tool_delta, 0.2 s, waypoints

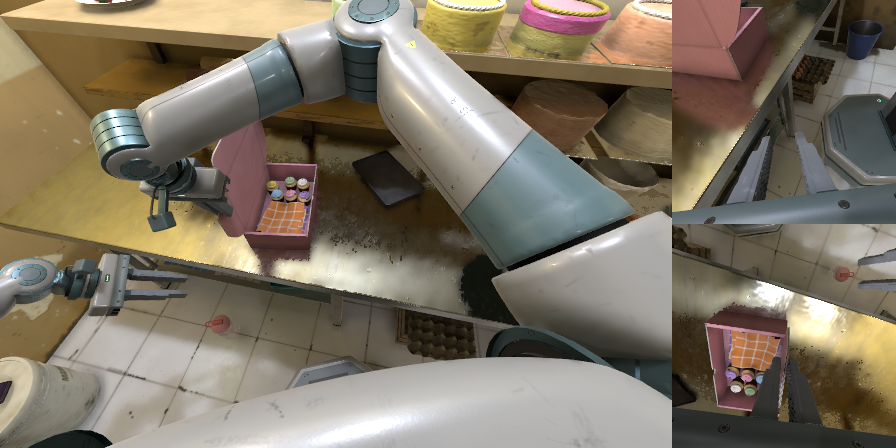R -257 445 356, 2 94 34, -100 0 5, 10. L -403 624 243, 67 70 24, 33 0 -94, 33. Base. Head -12 54. Camera 661, 0 81 58, 100 0 0

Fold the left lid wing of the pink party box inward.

R500499503500500500500 L500500500 B500500500
